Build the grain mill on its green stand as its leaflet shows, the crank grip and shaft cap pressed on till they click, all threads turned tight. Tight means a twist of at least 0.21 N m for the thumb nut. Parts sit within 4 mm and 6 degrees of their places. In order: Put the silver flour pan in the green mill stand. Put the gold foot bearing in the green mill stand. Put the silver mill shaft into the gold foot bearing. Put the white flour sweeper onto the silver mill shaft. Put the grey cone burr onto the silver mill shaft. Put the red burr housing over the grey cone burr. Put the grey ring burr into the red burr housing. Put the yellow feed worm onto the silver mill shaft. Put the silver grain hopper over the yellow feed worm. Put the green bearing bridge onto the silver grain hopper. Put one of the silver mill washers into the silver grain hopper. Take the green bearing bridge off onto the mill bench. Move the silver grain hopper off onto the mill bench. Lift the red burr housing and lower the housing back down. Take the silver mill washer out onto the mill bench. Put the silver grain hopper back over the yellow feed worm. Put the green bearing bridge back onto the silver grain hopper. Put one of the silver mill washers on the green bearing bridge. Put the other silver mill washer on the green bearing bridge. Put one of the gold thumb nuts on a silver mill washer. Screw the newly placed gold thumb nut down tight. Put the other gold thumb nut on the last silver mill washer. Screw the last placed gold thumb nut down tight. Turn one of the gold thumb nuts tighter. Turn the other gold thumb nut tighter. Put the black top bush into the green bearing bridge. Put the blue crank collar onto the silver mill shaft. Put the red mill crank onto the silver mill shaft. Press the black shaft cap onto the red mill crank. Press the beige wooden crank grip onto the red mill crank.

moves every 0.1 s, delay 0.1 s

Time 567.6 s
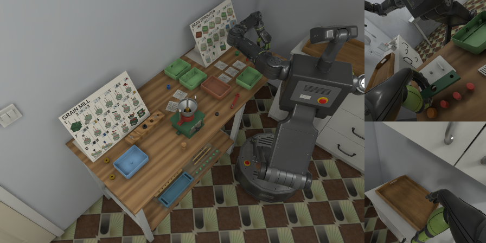C554 R770741576477597511544500590096t515488623i521606624m504606625r487607622l472604602e799734488 L632808626500600500427500568023t515472624i524434625m506434625r489457556l478458551e574752586

L508478496500486500500
L507479496500484500500e489491492
L506479497500483499500e489488491
L506480498500482499500e489490491
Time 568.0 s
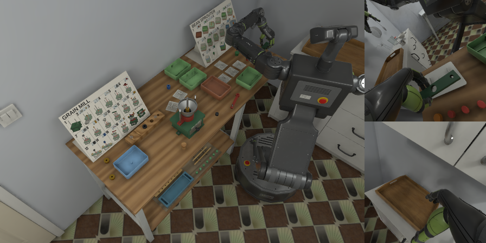C554 R770741576477597511544500590096t515488623i521606624m504606625r487607622l472604602e799734488 L635799625500600500415500553023t515472624i524434625m507434625r489457556l478458551e570748584

L506480497500481500500
L507479498500482500500
L506481497499482500500
L506480497500482499500
